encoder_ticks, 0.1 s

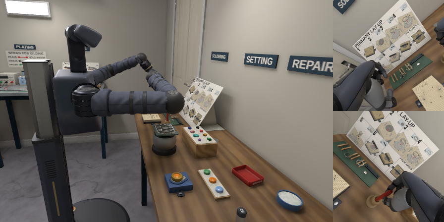R joints 91 26 -80 114 58 -96 83, 509 -32 120, 0 0 -100, 100 0 0, 0, tips 15 36 124, 16 57 126, 6 44 69, -9 40 61, -21 40 55. L joints 100 55 -76 112 79 -81 43, 529 200 203, 0 0 -100, -96 26 0, 19, tips 17 -23 106, 17 -70 107, 6 -43 74, -10 -40 66, -21 -39 60. Torso joints 615. Base. Camera 41 -1014 464, 40 86 -31, 91 -41 3
3082,2344,1140,3344,2704,951,2994,0,15,36,124,16,57,126,6,44,69,-9,40,61,-21,40,55,3186,2679,1187,3327,2948,1125,2532,19,17,-23,106,17,-70,107,6,-43,74,-10,-40,66,-21,-39,60,615,0,0,2048

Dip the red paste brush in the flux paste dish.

3085,2343,1144,3343,2709,948,2992,0,16,47,121,18,47,122,6,44,66,-10,41,58,-21,40,53,3186,2679,1187,3327,2948,1125,2533,18,17,-23,107,16,-70,107,6,-43,74,-10,-41,66,-21,-39,59,615,0,0,2048
